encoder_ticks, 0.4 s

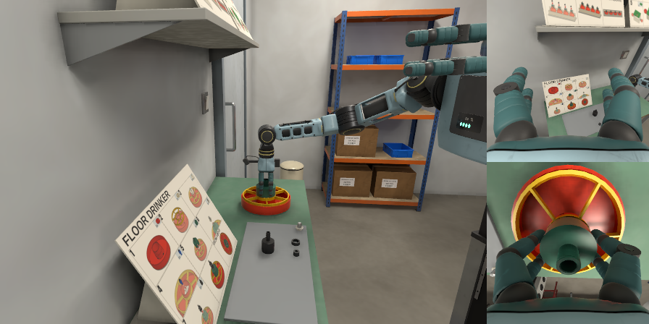R joints 30 54 -24 57 59 -82 93, 463 -550 75, 0 0 -100, -30 -95 0, 62, tips 19 -39 131, 19 39 131, -19 40 131, -19 -39 131. L joints 46 83 -21 138 -105 27 -61, 477 151 567, 76 -65 -7, -65 -76 1, 112, tips 19 66 131, 19 -66 131, -19 -66 131, -19 66 131. Torso joints 845. Base. Camera 814 531 560, -22 -92 -31, -97 24 -1
2394,2668,1770,2693,2717,1112,3106,62,19,-39,131,19,39,131,-19,40,131,-19,-39,131,2566,2997,1807,3614,851,2359,1360,112,19,66,131,19,-66,131,-19,-66,131,-19,66,131,845,0,0,2048

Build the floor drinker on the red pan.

2413,2636,1759,2629,2702,1141,3077,47,18,-12,125,21,-6,116,-17,-5,117,-17,5,116,2575,2969,1801,3607,841,2381,1355,112,19,66,131,19,-66,131,-19,-66,131,-19,66,131,845,0,0,2048
